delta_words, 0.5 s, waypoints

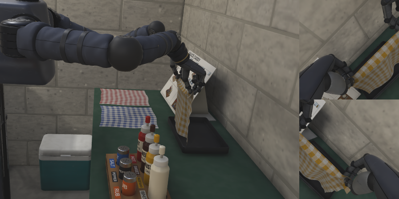R 190 365 1191, 5 100 2, 94 -6 34, 0, tips 16 44 122, 23 56 125, 6 56 124, -10 43 56, -22 42 51. L 158 365 1390, 6 100 -1, -100 6 8, 0, tips 17 -45 122, 21 -59 125, 4 -57 125, -13 -54 121, -28 -56 109. Base. Camera 605, 3 33 94, 100 -9 0

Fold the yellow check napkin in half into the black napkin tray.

R right 9 down 12 tipaway 0t501512495i498493497m500494497r500500500l500500500 L right 8 down 13 away 2 tipaway 0t501486493i499510496m500505498r500500500l500500500 B500500500
